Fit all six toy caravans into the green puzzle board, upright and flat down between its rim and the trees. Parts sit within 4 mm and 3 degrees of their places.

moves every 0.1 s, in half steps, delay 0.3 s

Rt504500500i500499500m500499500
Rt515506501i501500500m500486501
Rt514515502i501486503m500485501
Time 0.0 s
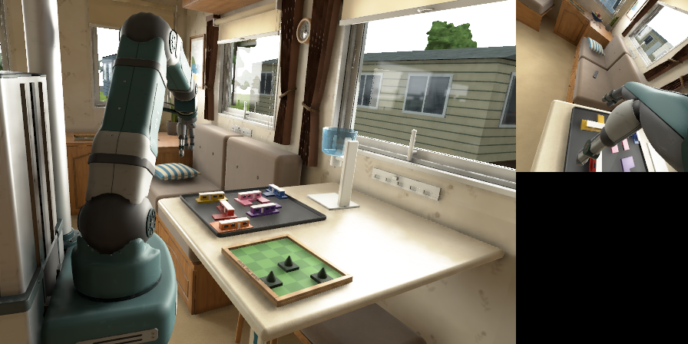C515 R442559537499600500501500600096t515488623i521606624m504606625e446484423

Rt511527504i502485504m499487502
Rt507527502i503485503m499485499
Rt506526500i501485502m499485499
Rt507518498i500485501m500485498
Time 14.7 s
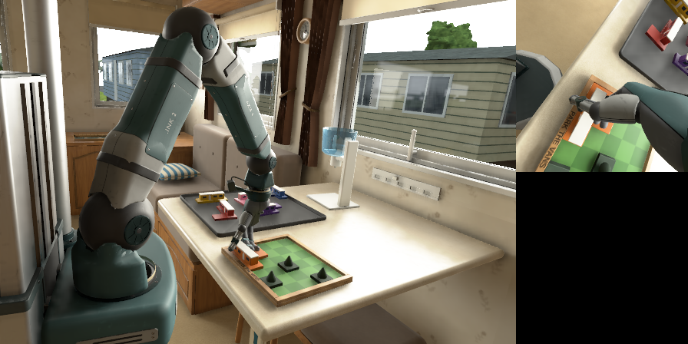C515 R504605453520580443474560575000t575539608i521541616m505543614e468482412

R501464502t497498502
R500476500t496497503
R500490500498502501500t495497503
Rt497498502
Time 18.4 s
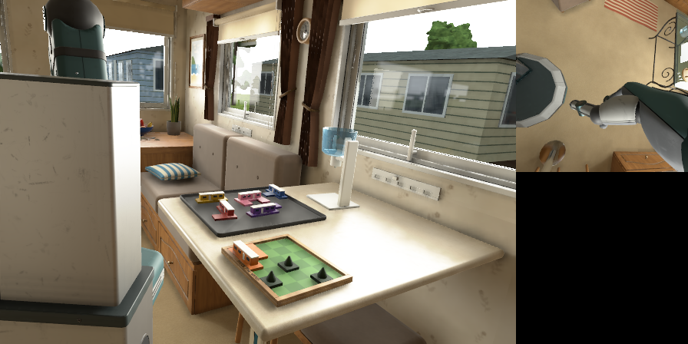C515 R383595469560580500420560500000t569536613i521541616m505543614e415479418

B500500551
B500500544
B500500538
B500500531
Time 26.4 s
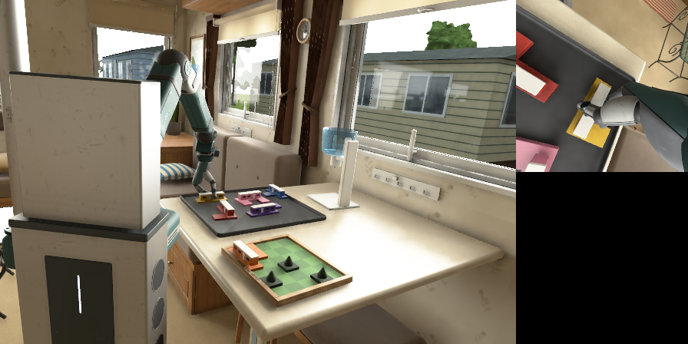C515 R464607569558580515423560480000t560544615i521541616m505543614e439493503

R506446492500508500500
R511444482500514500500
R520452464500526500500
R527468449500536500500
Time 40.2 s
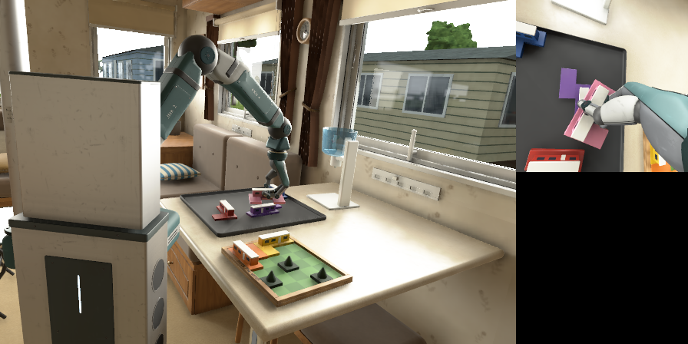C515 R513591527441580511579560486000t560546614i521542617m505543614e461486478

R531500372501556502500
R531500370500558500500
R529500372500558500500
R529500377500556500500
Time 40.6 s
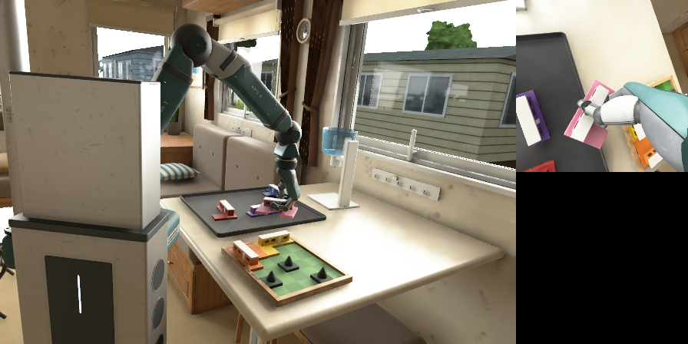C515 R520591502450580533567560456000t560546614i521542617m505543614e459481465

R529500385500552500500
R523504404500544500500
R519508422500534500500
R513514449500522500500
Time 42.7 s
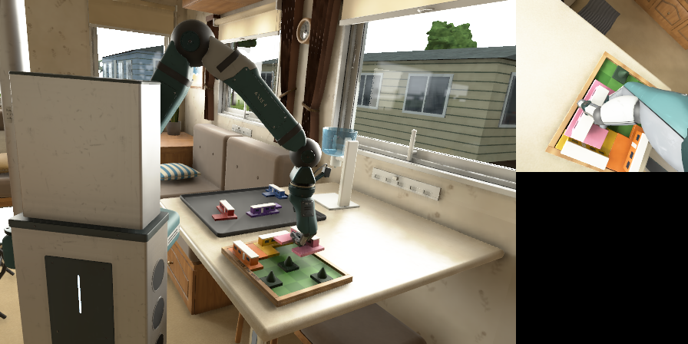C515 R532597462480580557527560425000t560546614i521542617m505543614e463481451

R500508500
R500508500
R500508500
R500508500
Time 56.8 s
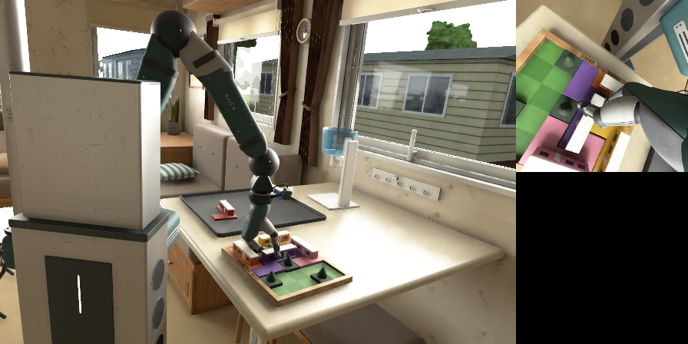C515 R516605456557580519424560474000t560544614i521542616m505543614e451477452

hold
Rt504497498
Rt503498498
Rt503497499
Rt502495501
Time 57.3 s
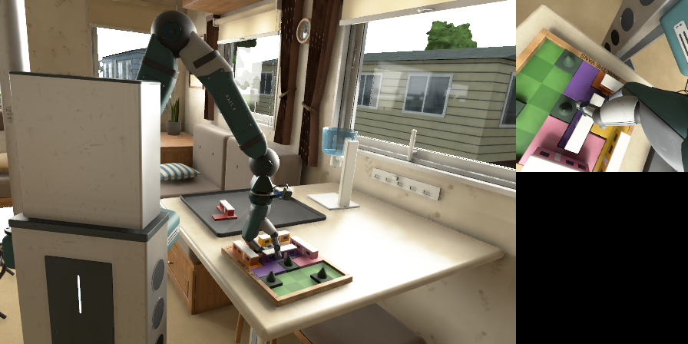C515 R516605456557580519424560474000t563542613i521541616m505543614e452477452

Rt502496501
hold
Rt501498500
Rt501499500
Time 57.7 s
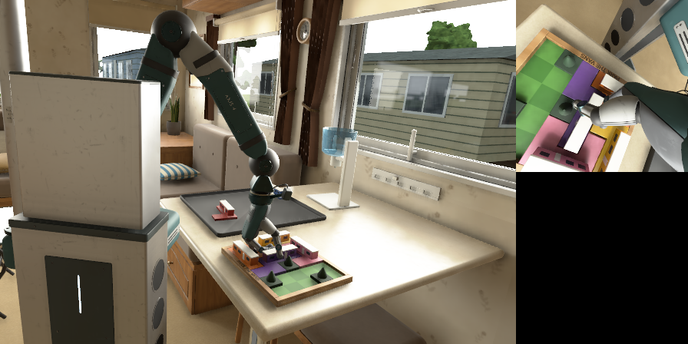C515 R516605456557580519424560474000t567538613i521541616m505543614e452477452

Rt501499500
hold
Rt501500500
hold
R499496503
R499488503
R499478504500498500500
R500464513500494500500
R501454523500490500500
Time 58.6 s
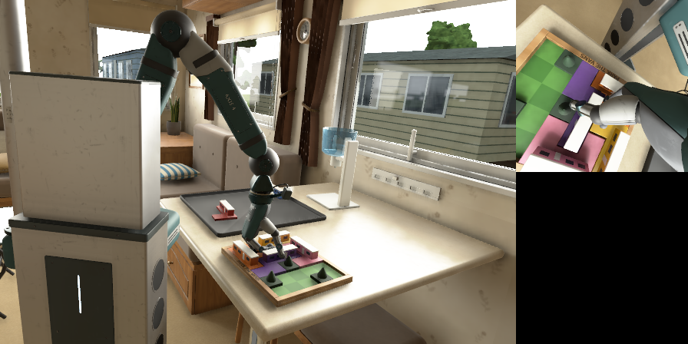C515 R516605457557580519424560474000t569536613i521541616m505543614e451477452

R504454543500480500500
R505464566500470500500
R507478590500462500500
R509488609500454500500
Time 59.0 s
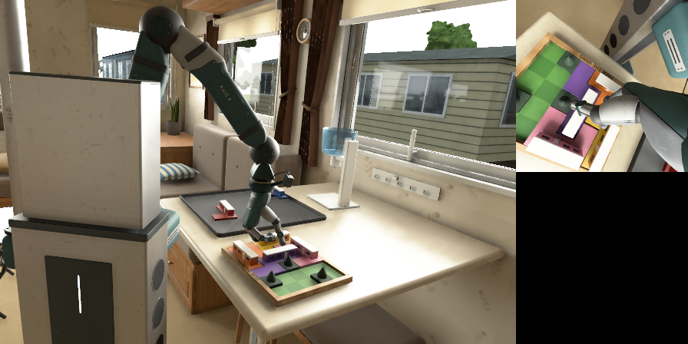C515 R516597460556580522426560470000t569536613i521541616m505543614e445475452

R509496621500450500500
R508500626500450500500
R509500628500452500500
R510502627500452500500
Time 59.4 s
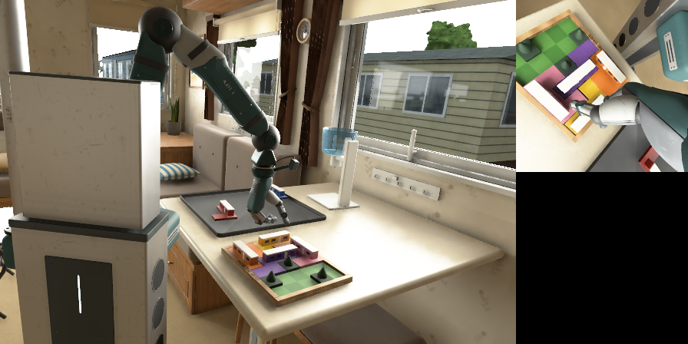C515 R516593480547580537437560450000t569536613i521541616m505543614e444475455

R510502627500454500500
R509500628500456500500
R509500630501458497500
R510502627501460497500
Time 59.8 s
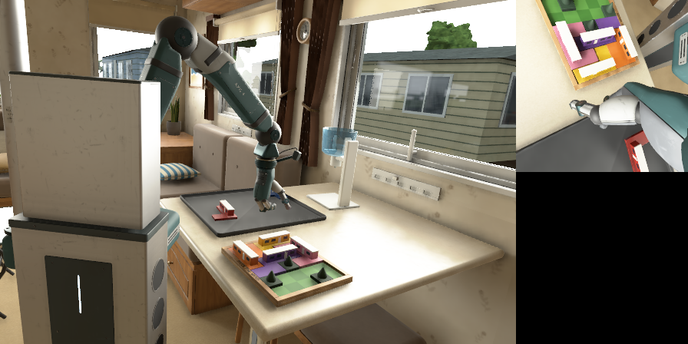C515 R517593507531580551458560432000t569536613i521541616m505543614e450478464

R511502629502462499500
R509500630500464500500
R509500630502466499500
R509502630502466499500
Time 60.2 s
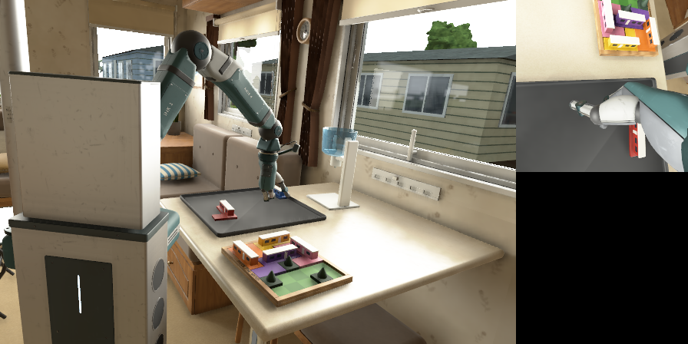C515 R518593534515580558479560423000t569536613i521541616m505543614e457483476

R512502631502468499500
R511502629502470499500
R510502627502470499500
R508502620502472499500
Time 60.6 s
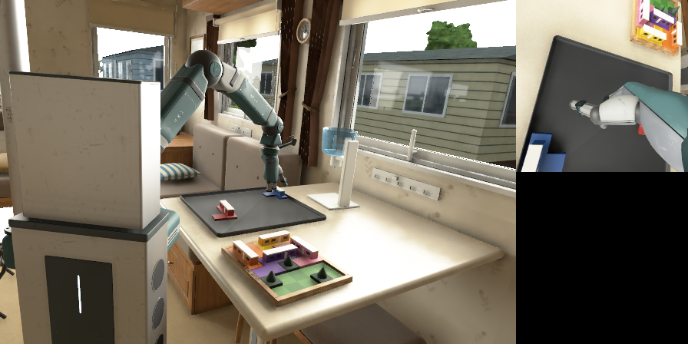C515 R518593561500580559499559420000t569536613i521541616m505543614e462493491

R508510601502478499500
R506516580502484499500
R506526555502490499500
R502530533502494499500
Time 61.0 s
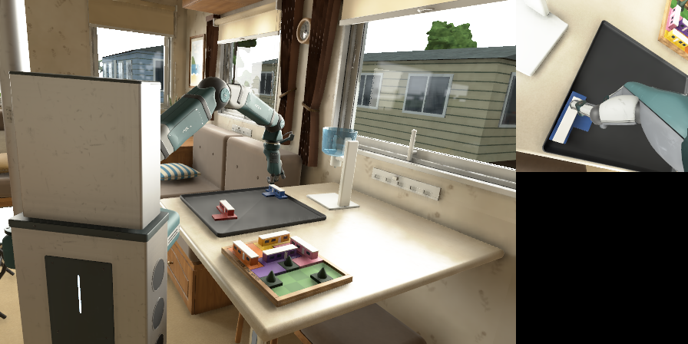C515 R519593587488580558515559421000t569536613i521541616m505543614e467509506

R503524514
R501514504502498499500
R500508500
hold
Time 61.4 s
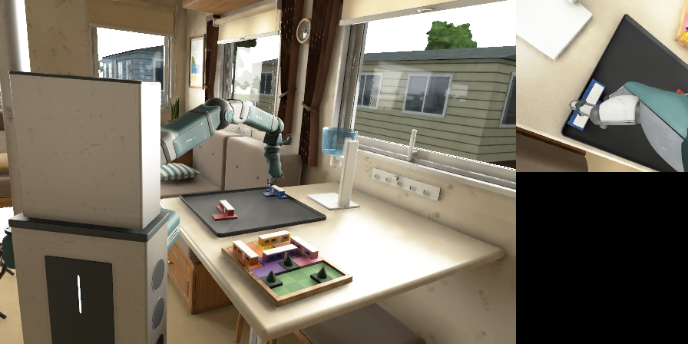C515 R519598597484580557521560423000t569536613i521541616m505543614e470524515

hold
hold
hold
R500504500
R500510500
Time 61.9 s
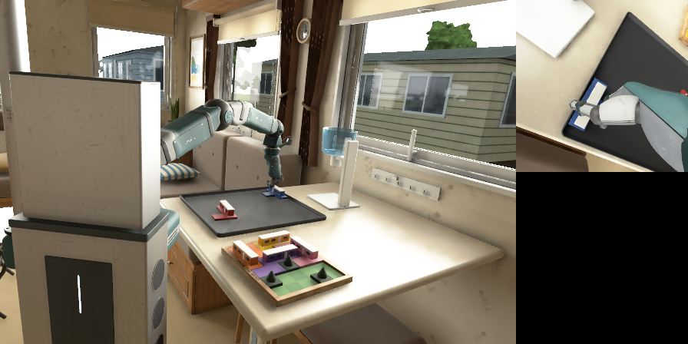C515 R520599597484580558522560423000t569536613i521541616m505543614e470525515

R499522503502498499500
R499528503
R498528501
R500524500
R504516499
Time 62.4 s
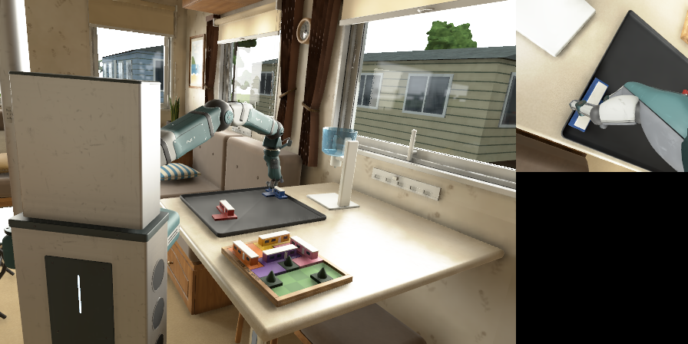C515 R519602597483580558522560423000t569536613i521541616m505543614e470526515

R504506501
R502502499500502500500
R500500500
hold
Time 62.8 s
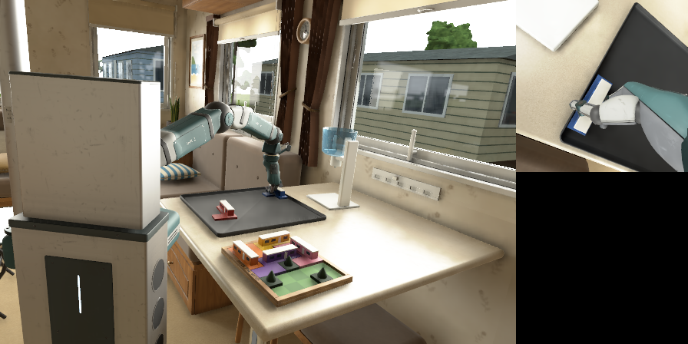C515 R520607598483580558522560424000t569536613i521541616m505543614e470527516

hold
Rt493507502
Rt493508501
Rt493508501
Rt493508500
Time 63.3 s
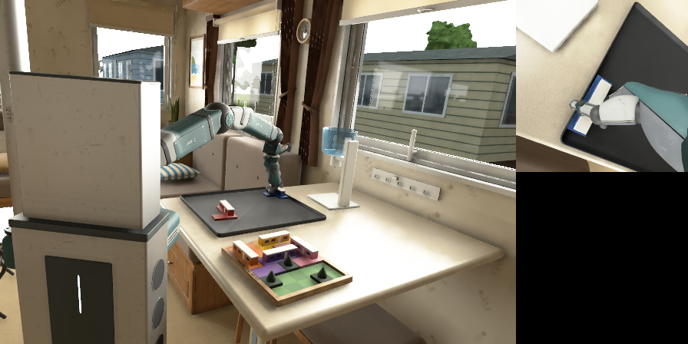C515 R520607598484580558522560423000t569536613i521541616m505543614e470528516

Rt493508500
Rt493508500
Rt493508499
hold
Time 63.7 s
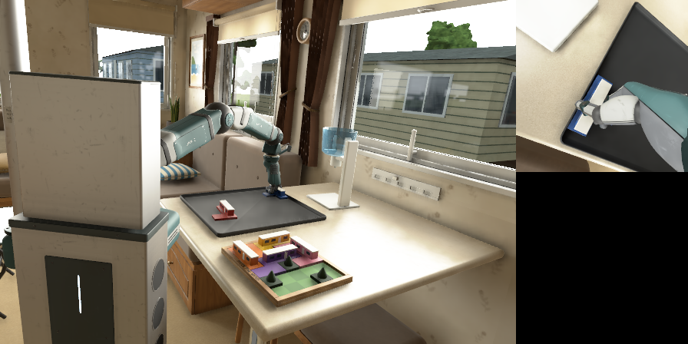C515 R520607598484580558522560423000t562544614i521541616m505543614e470528516

Rt495505500
Rt495504500
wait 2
R500494500
R500486500
R500470500
R499456498
R501446491
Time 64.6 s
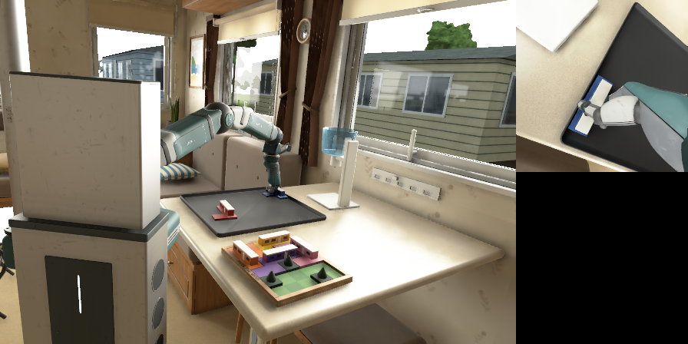C515 R520606598484580558522560423000t560545614i521542616m505543614e470527516

R501442478500502500500
R503452457500506500500
R503466434500510500500
R503482406500516500500
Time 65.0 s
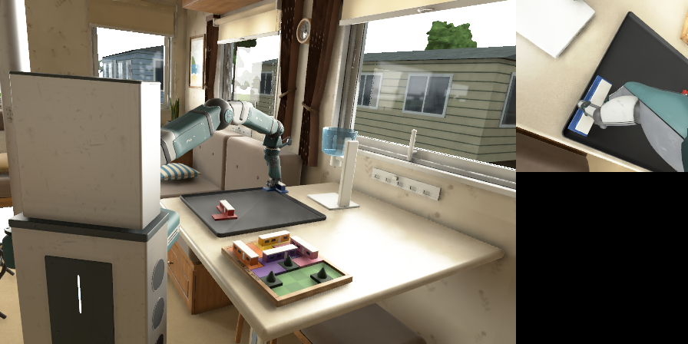C515 R520598597484580558522560423000t560545614i521542616m505543614e470524515

R503492387498518501500
R503496375498520501500
R503500370498524501500
R502500367498526501500
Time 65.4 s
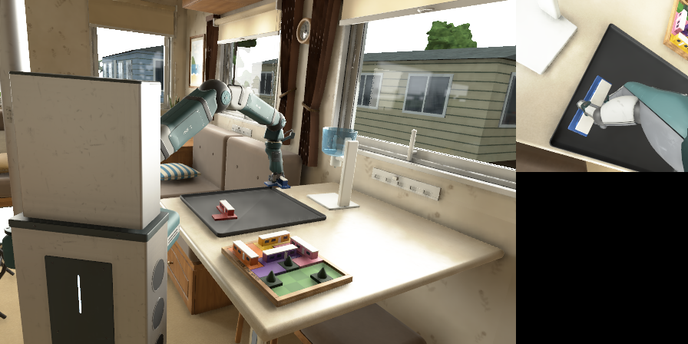C515 R521591584489579560516561422000t560545614i521542616m505543614e468509505

R501500369498526501500
R501500369498526501500
R503500368498528501500
R503500368499530503500
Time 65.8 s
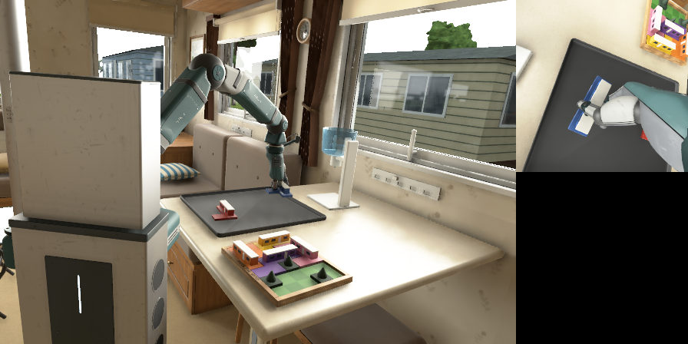C515 R522591557498579561503561421000t560546614i521542616m505543614e464493490

R503500368499530503500
R503500370500532500500
R505500370500536500500
R503500370499536503500
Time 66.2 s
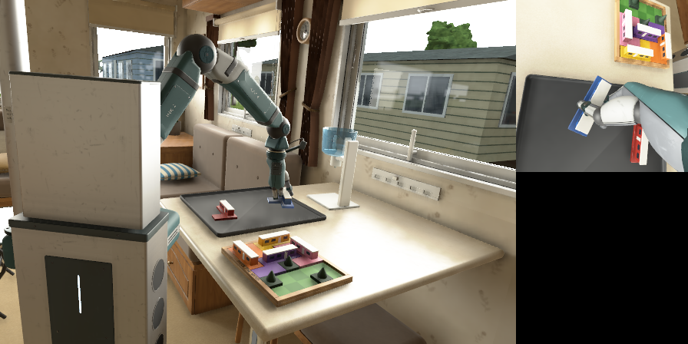C515 R524591530510580560487561422000t560546614i521542616m505543614e459484476

R505500370499538503500
R503500370500540500500
R504500372500540500500
R504500372501540502500
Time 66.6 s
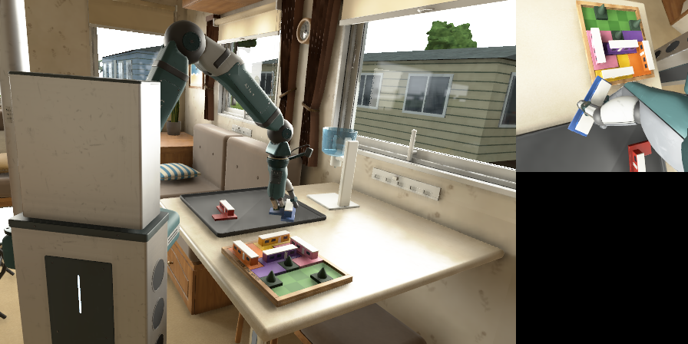C515 R525591503524580555469561427000t560546614i521542616m505543614e454479464

R505502370501542502500
R506500372500544500500
R504500372500544500500
R505500376501542502500
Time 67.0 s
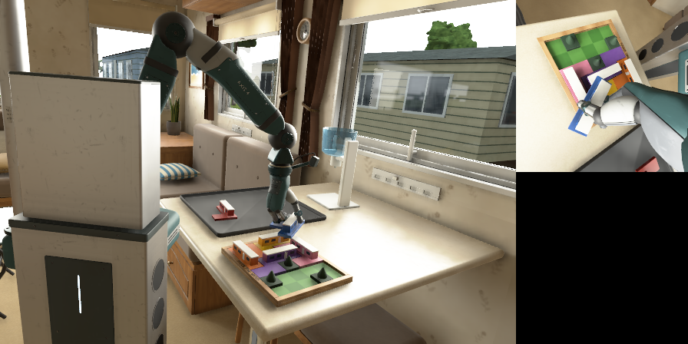C515 R527591476539580546449560439000t560546614i521542616m505543614e451477455

R507500380501540502500
R506502397500534500500
R505506418500528500500
R505512446500520500500
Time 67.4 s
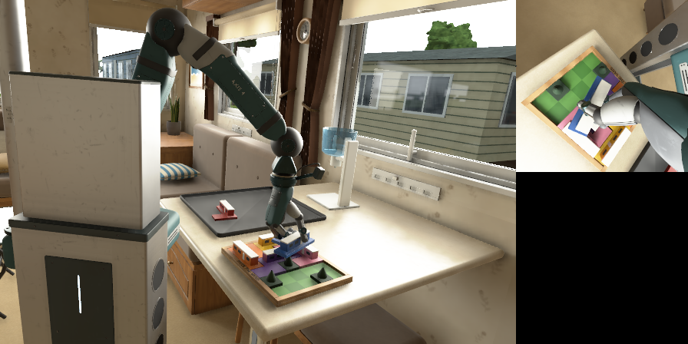C515 R528591449551580533433560457000t560546614i521542616m505543614e450477449

R505518465500512500500
R503516484
R501510496
R500506500
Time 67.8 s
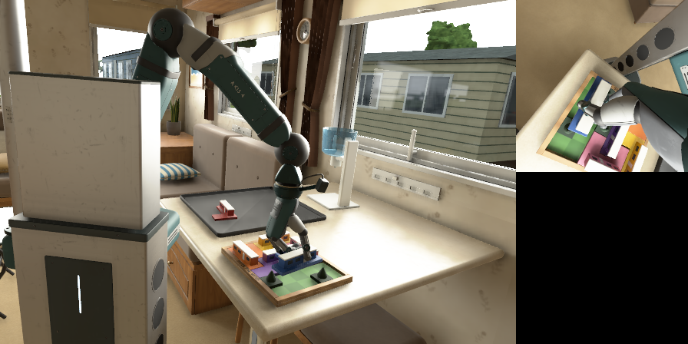C515 R530592431556580522425560471000t560546614i521542616m505543614e453478445

hold
R500500500
hold
hold
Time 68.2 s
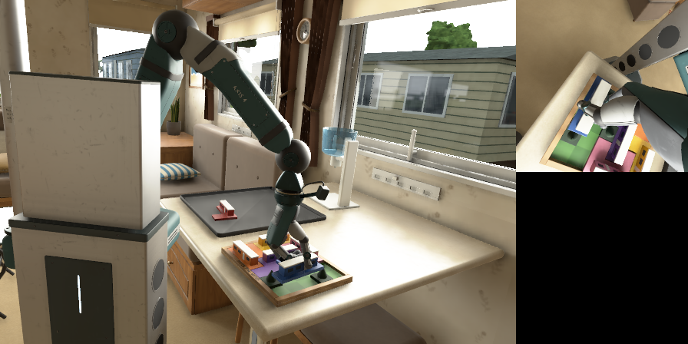C515 R530595429557580520425560473000t560546614i521542616m505543614e455478444

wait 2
R500504500500502500500
R499510503
R497522503
R497528503
R499526503500502500500
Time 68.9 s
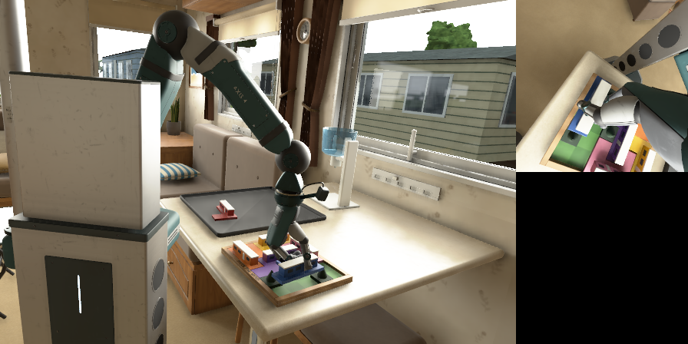C515 R530595429557580520425560473000t560546614i521542616m505543614e455478444

R501520502
R500512500
R500508500
R500506500
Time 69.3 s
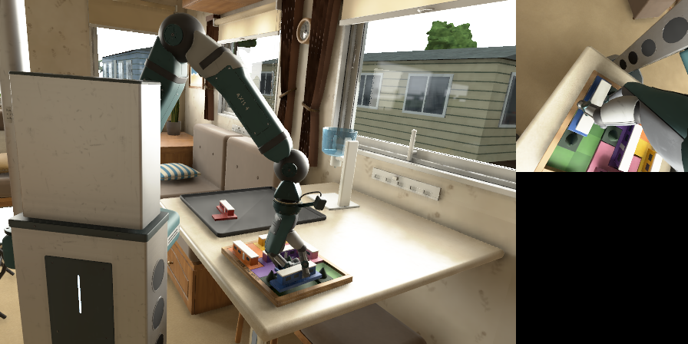C515 R530601429557580520424560474000t560546614i521542616m505543614e458480443

R500508500
R500508500
R497506499
R499504498
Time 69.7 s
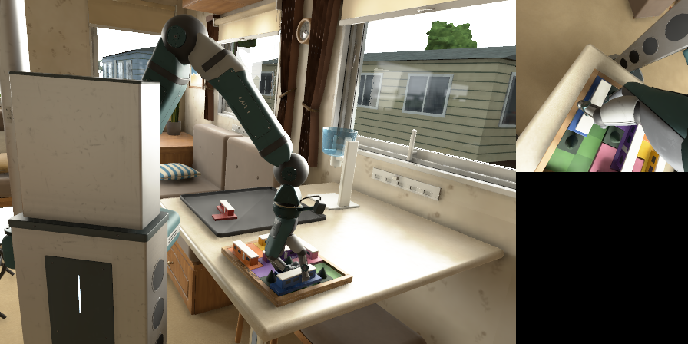C515 R530603429557580520424560474000t560546614i521542616m505543614e460480443

R501504497
R501504497
R499504498
R500504500
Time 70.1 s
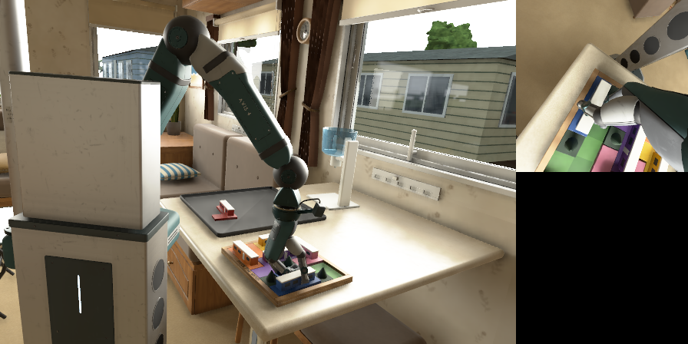C515 R530604429557580520424560474000t560546614i521542616m505543614e461481443

hold
R500502500
hold
hold
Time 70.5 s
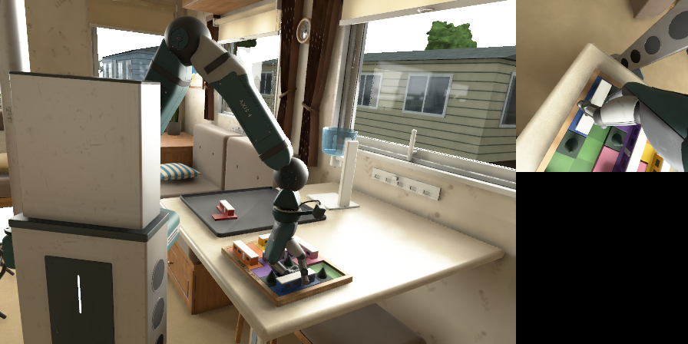C515 R530605429557580520424560474000t560546614i521541616m505543614e461481442

Rt502494501m499498498
Rt504495499m499497497
Rt504495499m499497497
Rt504496499m499497497
Rt504495499m499497497
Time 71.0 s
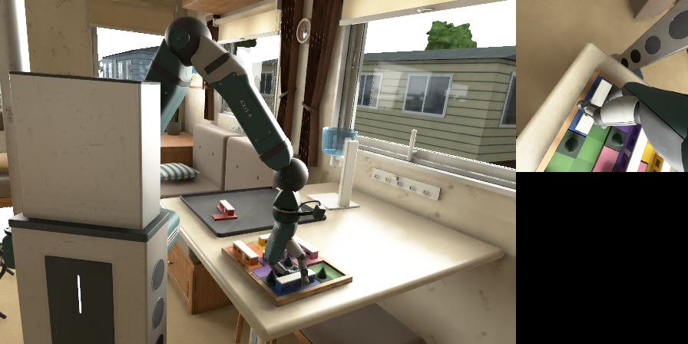C515 R530605429557580520424560474000t560545614i521541616m505543614e461481442

Rt504497499m499497497
Rt504499498m499497497
Rt504500498m499497497
Rt504501498m499497497
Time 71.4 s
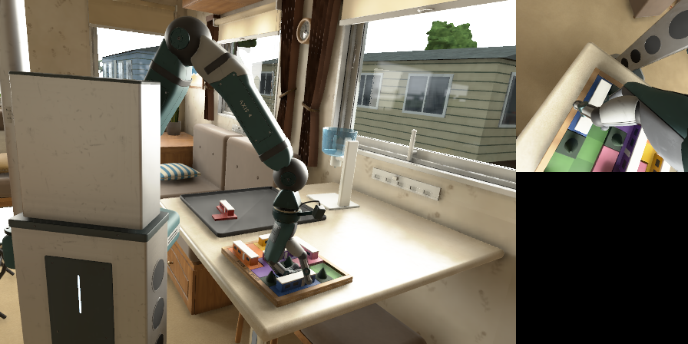C515 R530605429557580520424560474000t565538613i521541616m504539610e461481442

Rt504501498m500497497
Rt504501498m500497497
Rt503501498m500497497
Rm501493489
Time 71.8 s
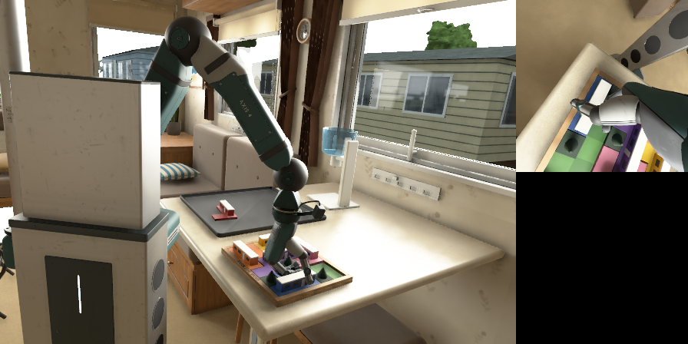C515 R530605429557580520424560474000t571537611i521541616m503535606e461481442

R501500502
R499496504500498500500m502496492
R499488504m502499494
R497476505m502500495
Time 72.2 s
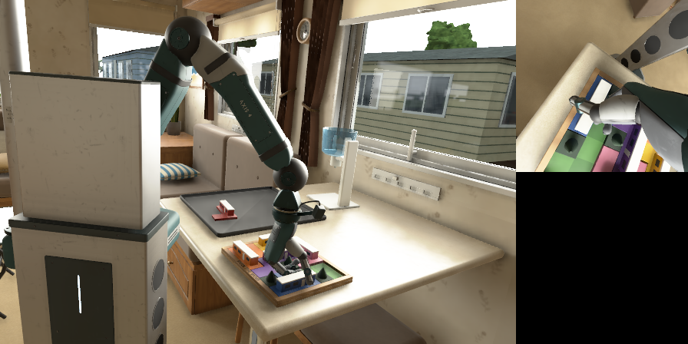C515 R530605429557580520424560474000t575538608i521541616m503530600e461481442

R493462511500498500500t497498502m501500495
R489454523500494500500t496498503m500500495
R478456543500486500500t496498503m500501495
R468466561500480500500m500501496
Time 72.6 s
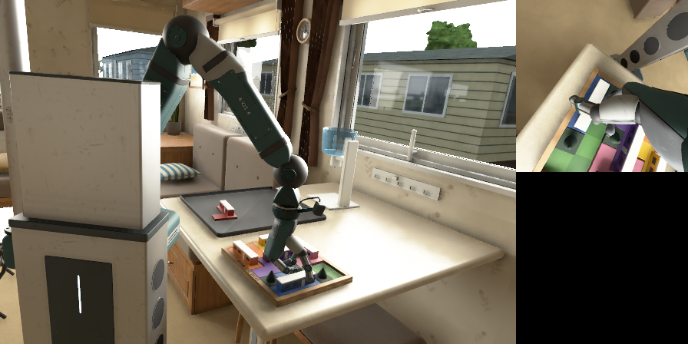C515 R529602430557580520425560474000t575539608i521541616m505526590e459480443

R456478584500472500500t498499502m500501496
R449490599500464500500m500501496
R443496607500458500500m500501496
R442500610500456500500m500502496
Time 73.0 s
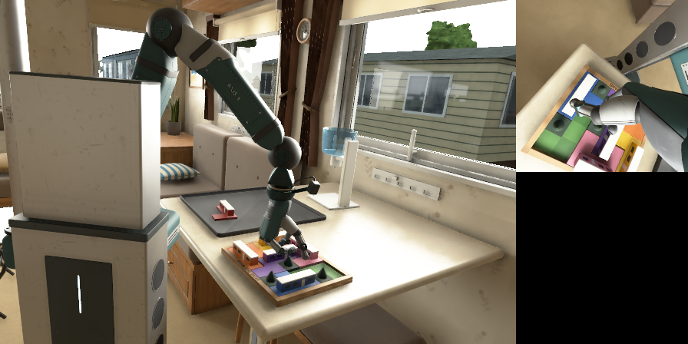C515 R525594438555580525427560467000t571536611i521541616m505527584e449476447

R442500612500452500500m500502496
R443500614500450500500m500502497
R443500614500448500500m500502497
R441500614500448500500m500502497
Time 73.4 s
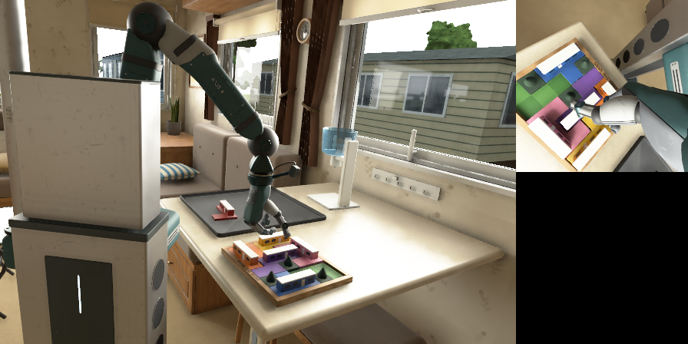C515 R513592460547579539440561448000t569536613i521541616m505529579e438474451

R443500616500446500500m500502497
R443500616500446500500m500502497
R443502616500448500500m500502497
R443500616500448500500m500502497
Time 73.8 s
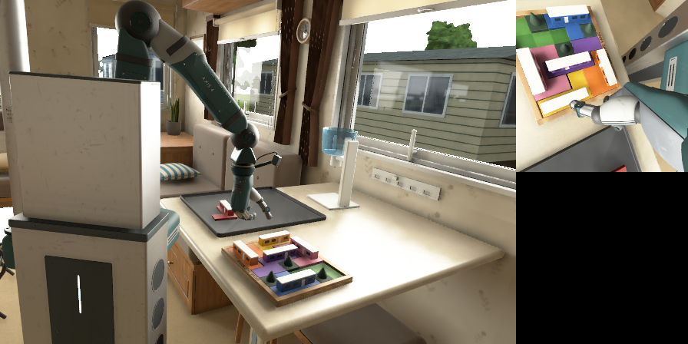C515 R500592484530579553462561431000t569536613i521541616m505531574e432473452

R445500615500450500500m500503497
R448502610500454500500m500503497
R455508593500462500500m500503497
R464514575500470500500m500503497
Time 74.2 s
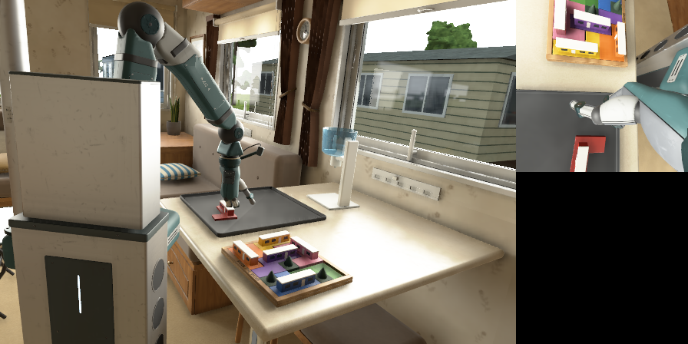C515 R487592508509580560489561421000t569536613i521541616m505534570e433474456

R475522552500480500500m500503497
R485528532502488499500
R494524515
R497516503
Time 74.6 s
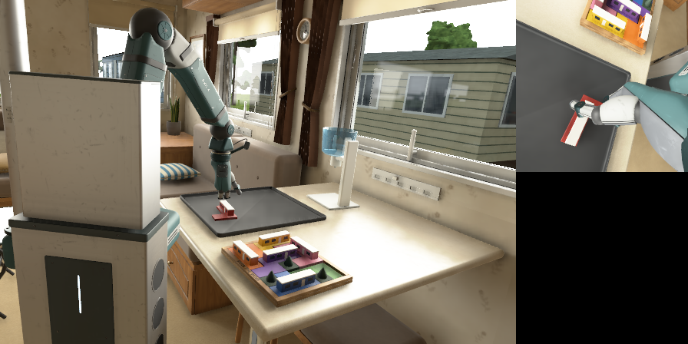C515 R476594527492580560511560421000t569536613i521541616m505538566e436475464

R500508500500500500500
hold
hold
hold
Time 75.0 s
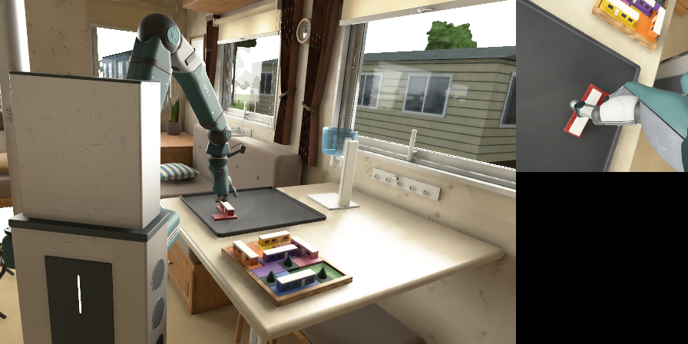C515 R474599531489580559516561422000t569536613i521541616m505540564e439476469

hold
R502506499t501497500
R502512499
R502522499t501497500
R502528499500498500500t501498500
R502530499
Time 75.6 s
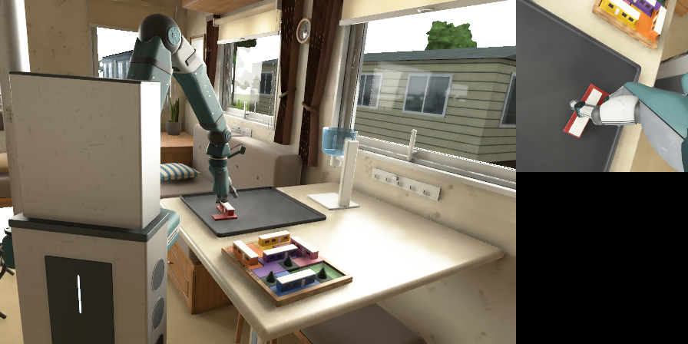C515 R474599531489580559516560422000t569535613i521541616m505540564e439477470

R502526499
R502516499t501499500
R503508501500502500500
Rt501499500
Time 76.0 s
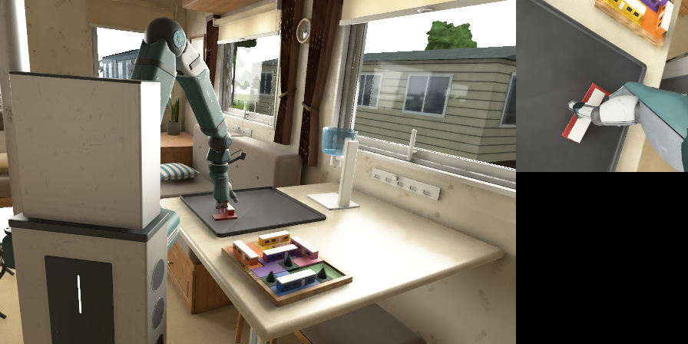C515 R474605531488580559516560422000t571532613i521541616m505540564e442478473

Rt501499500
Rt501498500
hold
Rt494498503
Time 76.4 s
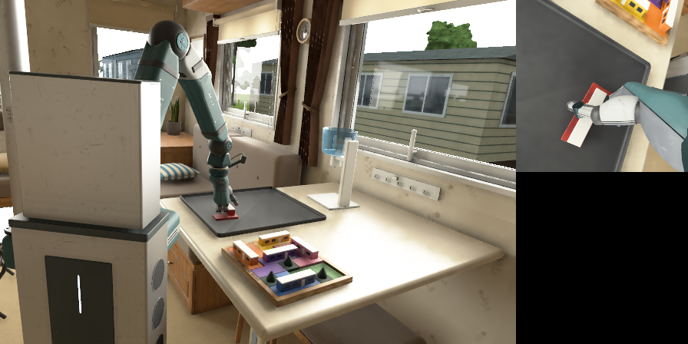C515 R475607531488580559516560422000t572531613i521541616m505540564e443479475

Rt494498503
Rt495500503
Rt494506502
Rt493508502
Rt493508501
Rt493508501
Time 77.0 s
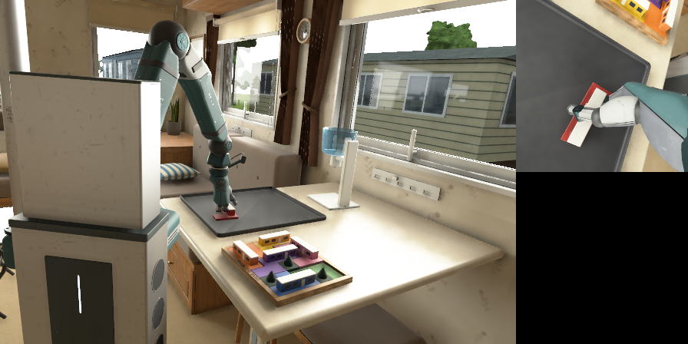C515 R475607531488580559516560422000t567528616i521541616m505540564e443479475

Rt493508500
Rt493508500
Rt493508500
hold
